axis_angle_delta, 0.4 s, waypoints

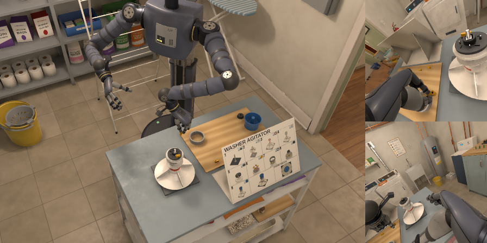R 504 -34 290, -12 88 -47, 99 13 0, 96, tips 15 -12 123, 21 106 124, 4 106 125, -13 107 122, -28 104 102. L 466 267 151, 1 -1 -100, 0 -100 1, 0, tips 15 -38 124, 16 -53 126, 7 -44 66, -10 -41 59, -21 -41 53. Base. Camera 1506 731 1455, -62 -28 -73, -43 90 2

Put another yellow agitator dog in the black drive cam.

right position: 0.0 0.0 0.0; thumb: 0.0 0.0 0.0
left position: 9.8 3.1 5.4; rotation: -0.02 -0.02 1.00 23.2; thumb: 0.0 -0.7 -0.2; index: 0.1 0.7 -0.2; middle: 0.0 0.0 0.0; ring: 0.0 0.0 0.0; little: 0.1 0.0 0.0
base: 0.0 0.0 0.0
